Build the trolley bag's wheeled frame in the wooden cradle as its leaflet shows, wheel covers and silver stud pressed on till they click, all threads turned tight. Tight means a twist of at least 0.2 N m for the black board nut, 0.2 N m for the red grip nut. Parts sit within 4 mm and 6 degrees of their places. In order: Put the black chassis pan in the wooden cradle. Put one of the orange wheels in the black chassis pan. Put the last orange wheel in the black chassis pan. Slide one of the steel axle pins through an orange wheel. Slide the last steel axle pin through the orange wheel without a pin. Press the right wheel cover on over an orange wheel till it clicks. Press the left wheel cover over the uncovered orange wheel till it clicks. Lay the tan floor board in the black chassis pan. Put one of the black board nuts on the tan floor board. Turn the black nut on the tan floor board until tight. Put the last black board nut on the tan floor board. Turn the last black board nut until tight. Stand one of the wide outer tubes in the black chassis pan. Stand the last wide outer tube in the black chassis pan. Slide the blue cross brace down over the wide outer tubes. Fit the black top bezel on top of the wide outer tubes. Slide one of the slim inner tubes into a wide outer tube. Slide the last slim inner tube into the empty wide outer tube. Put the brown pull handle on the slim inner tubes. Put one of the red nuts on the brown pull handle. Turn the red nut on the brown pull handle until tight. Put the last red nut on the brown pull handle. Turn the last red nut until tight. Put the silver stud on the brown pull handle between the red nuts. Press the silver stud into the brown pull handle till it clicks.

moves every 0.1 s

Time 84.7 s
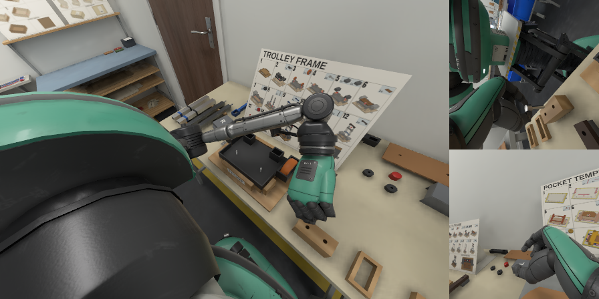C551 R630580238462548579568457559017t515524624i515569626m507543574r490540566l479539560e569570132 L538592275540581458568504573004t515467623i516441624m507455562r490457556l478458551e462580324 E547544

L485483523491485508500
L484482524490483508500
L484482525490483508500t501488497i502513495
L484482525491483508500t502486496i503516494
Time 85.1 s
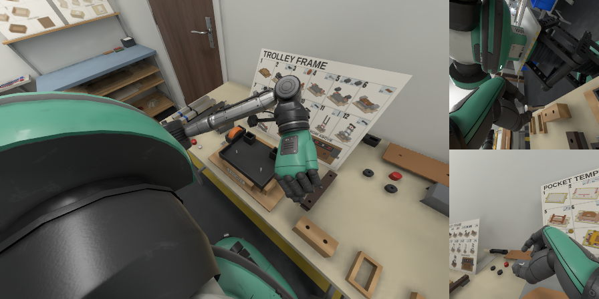C551 R630580238462548579568456559017t515524624i515569626m507543574r490540566l479539560e569570132 L532585285541580457549520585004t515467623i516441624m507455562r490457556l478458551e450577326 E547544

L485482525491484508500t502483494i503518492
L485482525491484508500t503480493i504520491
L485483525490484508500t502482494i503517493
L484483525490483508500t502480492i502520491
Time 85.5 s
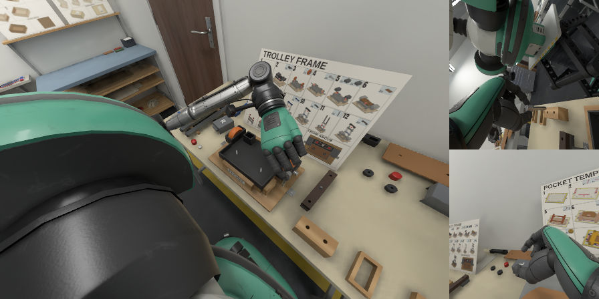C551 R630580238462548579568456559017t515524624i515569626m507543574r490540566l479539560e569570132 L526577295542579456526536590003t515467624i520443624m507455562r490457556l478458551e438571326 E547544

L484482525490483508500t504477491i500522489e468477499
L484482524491484509500t505479493i503519492e469473499
L485482524491484508500t504481494i502517493
L485482525491484508500t504490497i498510496e472476494
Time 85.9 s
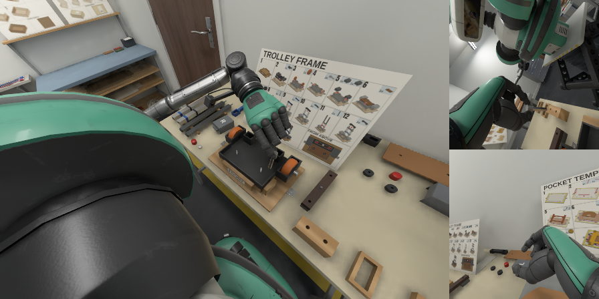C551 R630579238462548579568456559017t515524624i515569626m507543574r490540566l479539560e569570132 L519570305544578456500549587002t514466624i521443624m507455562r490457556l478458551e425561325 E547544

L484482525491483508500i497511496e477490489
L484483525491483508500t505486495i502513495e485506486
L484483525490483508500t503482494i503515494e488513484
L484482525490484508500t501480493i503518492
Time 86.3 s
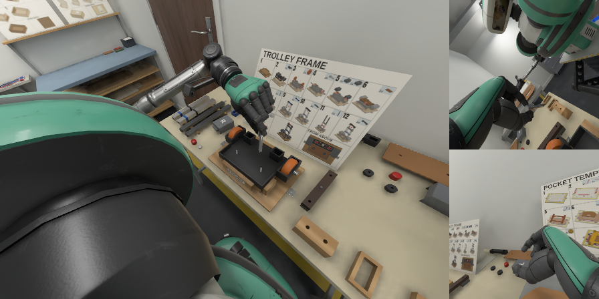C551 R630580238462548579568456559017t515524624i515569626m507543574r490540566l479539560e569570132 L513563315546577456475559577004t518467624i516442624m507455562r490457556l478458551e417560320 E547544

L484482525490484508500t501478492i504521491
L484482524491484508500t501476490i505523489
L484482525491484509500
L485482524491484509500t501474490i505524489
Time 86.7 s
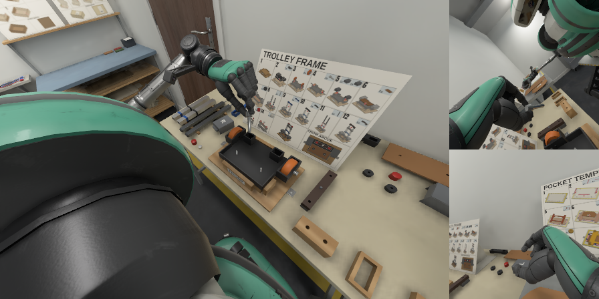C551 R630580238462548579568456559017t515524624i515569626m507543574r490540566l479539560e569570132 L506555325547577457452564560003t517467624i516442624m507455562r490457556l478458551e413563316 E547544

L485482525491483508500t501475490
L485482525491483508500
L484483525491484508500
L484485524491484508500
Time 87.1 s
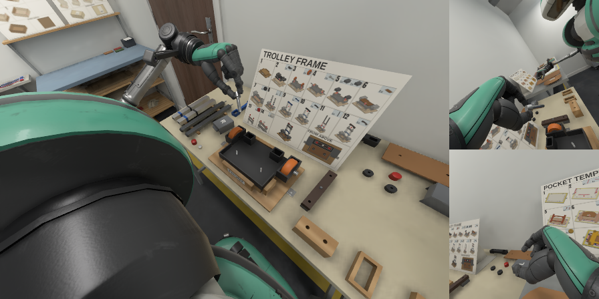C551 R630580238462548579568456559017t515524624i515569626m507543574r490540566l479539560e569570132 L500548335549576458434564538003t517467624i516442624m507455562r490457556l478458551e411563313 E547544

L485489524490484508500t501478492i504522490e493497495
L485499525489484507500t501482494i504518492e493500493
L486510525488484506500t500483494i503517493e494504490
L487524525488484505500t501490497i499511496e495510486
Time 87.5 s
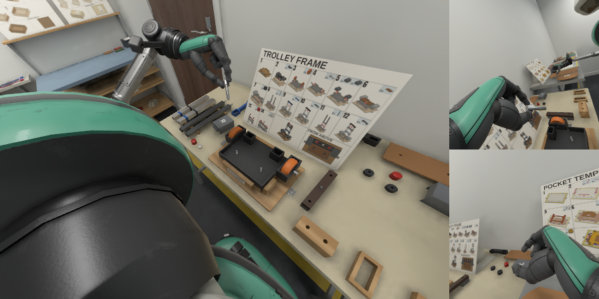C551 R630579238462548579568456559017t515524624i515569626m507543574r490540566l479539560e569570132 L494547345551575457422561512003t514467624i520443624m507455562r490457556l478458551e409563310 E547544

L487534524487485504500t503488497i498512495e495512484
L488545524486486503500t504489497i500511496e496514484
L489550524486485502500i502510496e497514484
L489554524486485502500t503485495i502513495e498513485
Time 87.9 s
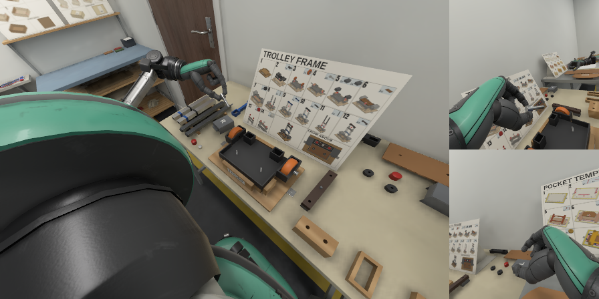C551 R630580238462548579568456559017t515524624i515569626m507543574r490540566l479539560e569570132 L489563355557568455420557484004t516468624i516442624m507455562r490457556l478458551e407569304 E547544

L488554523486485502500t503483494i503516494e499511488
L488554523486486502500t502480493i503518492
L488553523486486502500t503478492i504521491
L489553523486486503500t503475490i505523489
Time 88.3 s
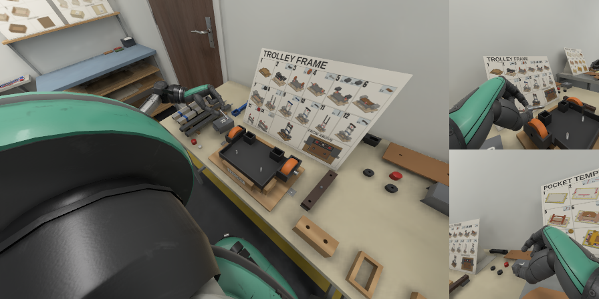C551 R630579237462548579568456559017t515524624i515569626m507543574r490540566l479539560e569570132 L485585364565560454424549458003t516467624i516443624m507455562r490457556l478458551e408573300 E547544

L489553523486485503500t503474489i505524488e506508499
L490549521487486503500e507507501
L493543516489488502500t503474490e507507501
L502529504493492501500
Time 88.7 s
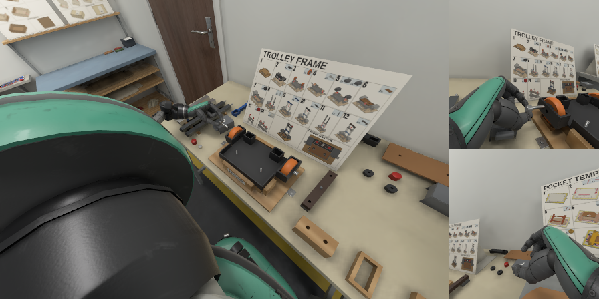C551 R630580238462548579568456559017t515524624i515569626m507543574r490540566l479539560e569570132 L481605373572553456433537436003t516467624i516443624m507455562r490457556l478458551e411577301 E547544

L509516494496495501500
L509505492
Lt502482494i503517493
Lt502490497i502510496
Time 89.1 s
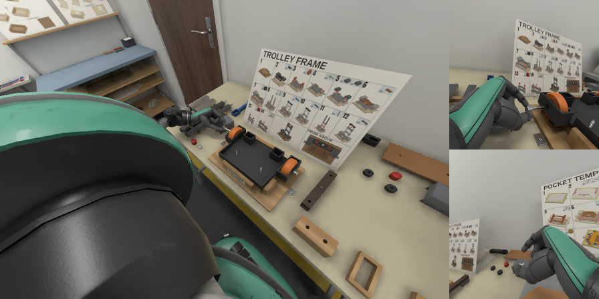C551 R630580238462548579568456559017t515524624i515569626m507543574r490540566l479539560e569570132 L484609371573552457435534432003t516467624i516443624m507455562r490457556l478458551e411579298 E547544

hold
hold
L501499498501502499500t501489497
L503499496501503498500
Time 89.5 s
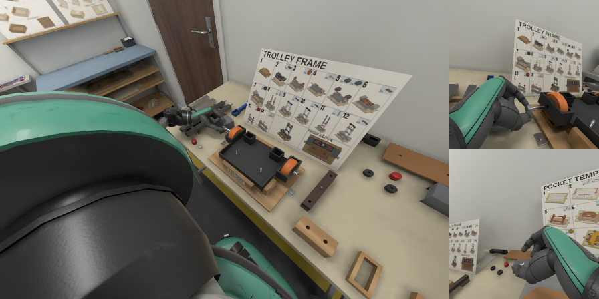C551 R630579238462548579568456559017t515524624i515569626m507543574r490540566l479539560e569570132 L484609371573553457435535432004t516468624i516442624m507455562r490457556l478458551e411579298 E547544

L505500494
L506500493
L507500493
L506499493
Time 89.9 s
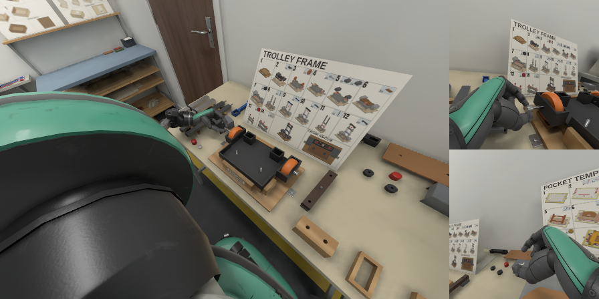C551 R630579238462548579568456559017t515524624i515569626m507543574r490540566l479539560e569570132 L486609368573552455434536434004t516468624i517443624m507455562r490457556l478458551e411580297 E547544

L504499495
hold
L500500500
hold
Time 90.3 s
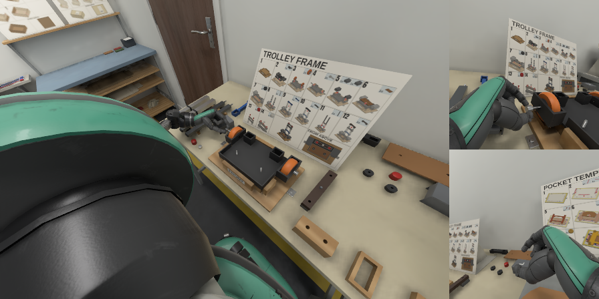C551 R630579238462548579568456559017t515524624i515569626m507543574r490540566l479539560e569570132 L487609367573552455434536434004t516468624i517443624m507455562r490457556l478458551e411580296 E547544

hold
L501500499501497499500
L502500497501493498500
L506500492
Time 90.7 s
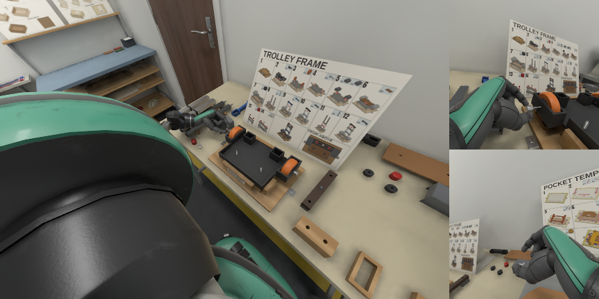C551 R630580238462548579568457559017t515524624i515569626m507543574r490540566l479539560e569570132 L488609367575551459437537431004t516468624i517443624m507455562r490457556l478458551e411581293 E547544

L510499488
L512499488500499500500
L510500490e496499494
Le497498497
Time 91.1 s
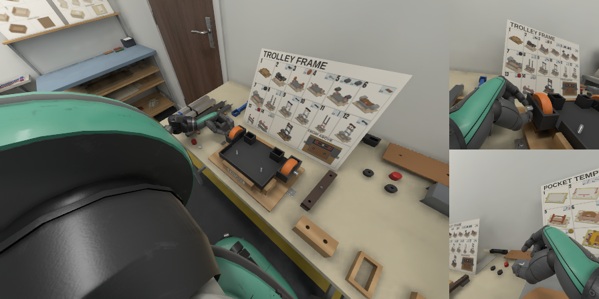C551 R630580238462548579568456559017t515524624i515569626m507543574r490540566l479539560e569570132 L492609363577551461440537430004t515468624i517442624m507455562r490457556l478458551e410582289 E547544

L502500497
Lt504486495i502513495
Lt504483495i502516494
Lt505481493i503519492
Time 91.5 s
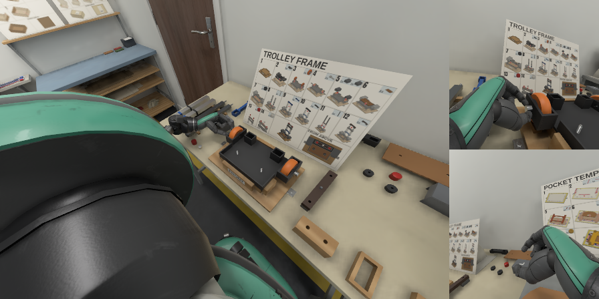C551 R630580238462548579568457559017t515524624i515569626m507543574r490540566l479539560e569570132 L492609362577551461440537430003t514467624i516442624m507455562r490457556l478458551e409581289 E547544

Lt502490498i501510497
Lt500501500i501500500
Li500499500
Lt500502500i500499500
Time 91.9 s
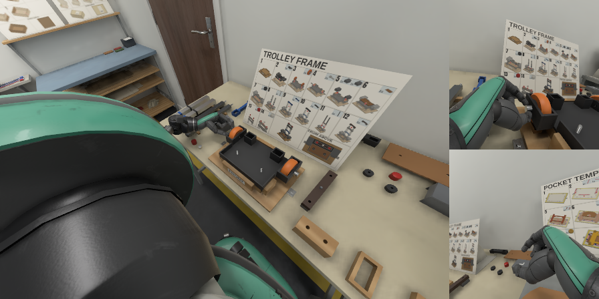C551 R630580238462548579568456559017t515524624i515569626m507543574r490540566l479539560e569570132 L492609362577551461440537430005t514468624i517440625m507455562r490457556l478458551e409581289 E547544

Lt501503500i500499499
Lt501504500i500498499
Lt501509500i499492500m500501504r500502504l501502502
Lt502510501i499492501m500501506r500501503l500501502
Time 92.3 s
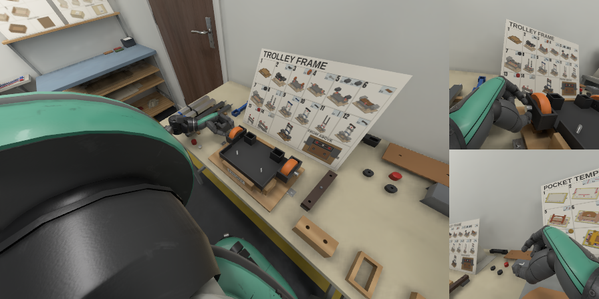C551 R630580238462548579568456559017t515524624i515569626m507543574r490540566l479539560e569570132 L492609362577551461440537430009t513470623i516436624m507455563r490458557l478458551e409581289 E547544

Lt503510501i499495501m500500506r500502507l500501504
Lt503508501m500500506l500501503
L499499500t504507501m500500502r500500504l501502504
L495496502m500500502r500500502l501501503
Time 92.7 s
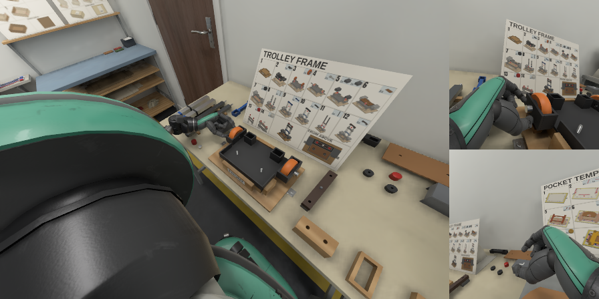C551 R630580238462548579568456559017t515524624i515569626m507543574r490540566l479539560e569570132 L492609362577551461439537430019t513477624i515431625m507456571r490459564l478460556e409581289 E547544

L491491504t504504501m499500502r500500502l501501503
L489488505t502499500l500500502
L490485505t499496500m500500502l500500502
L491482505t498495500r500500501
